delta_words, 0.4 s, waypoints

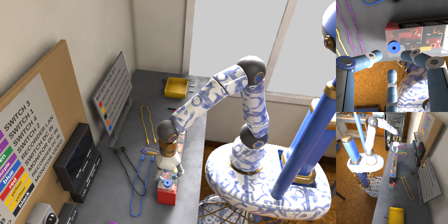R 14 861 579, 1 100 1, 71 -2 71, 36, tips 0 -27 146, 22 13 146, -22 13 146. Base. Camera 1075, 1 67 74, 100 -2 0

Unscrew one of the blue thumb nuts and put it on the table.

R down 8 away 1 tipaway 0 open 4t500499500i503501501m497501501
